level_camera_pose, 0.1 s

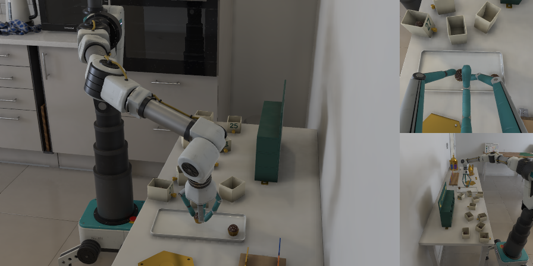R 13 833 1197, 6 90 43, 82 21 -54, 42, tips 0 -36 199, 4 1 197, 37 -21 137. Base. Camera 879, 0 42 91, 100 0 0
R503708549506590543582521446042t500500500i500500500m500500500 B500500500

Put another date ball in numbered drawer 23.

R508701560492590542596519478040t500506499i497492497
